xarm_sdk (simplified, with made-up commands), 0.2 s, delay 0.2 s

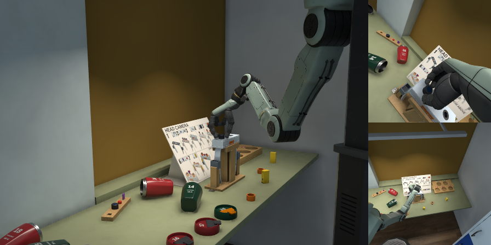R 684 -28 1023, 0 -1 -100, 69 72 0, 29, tips 19 32 148, 31 80 150, 8 80 149, -13 48 79. Base. Camera -663 827 1327, 89 -44 -16, -44 -90 -1
arm.set_servo_cartesian([683.6, -27.5, 1022.5, -179.7, 0.5, 136.1])
arm.set_gripper_position(213)
arm.move_thumb(19.3, 32.2, 148.3)
arm.move_index(31.2, 80.5, 150.1)
arm.move_middle(8.0, 79.8, 149.5)
arm.move_ring(-13.3, 48.2, 79.4)
base.move(0.0, 0.0, 0.0)

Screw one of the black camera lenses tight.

arm.set_servo_cartesian([684.6, -28.1, 1023.7, -179.8, -0.2, 173.3])
arm.set_gripper_position(138)
arm.move_thumb(19.3, 36.2, 148.3)
arm.move_index(31.2, 72.2, 149.2)
arm.move_middle(8.0, 74.9, 149.5)
arm.move_ring(-13.3, 48.2, 79.5)
base.move(0.1, 0.0, 0.0)
